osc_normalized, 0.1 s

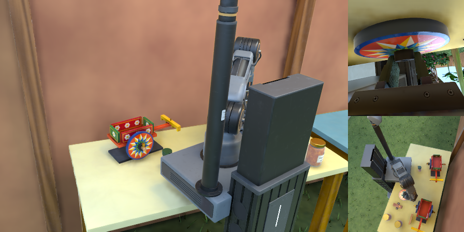R 110 -229 790, -66 25 -71, -36 -93 0, 31. Base. Camera -680 787 1585, 72 -54 -44, -59 -81 4

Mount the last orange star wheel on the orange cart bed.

[0.008, 0.004, 0.023, -0.013, 0.006, -0.001, 0.99, 0.000, 0.000, 0.000]
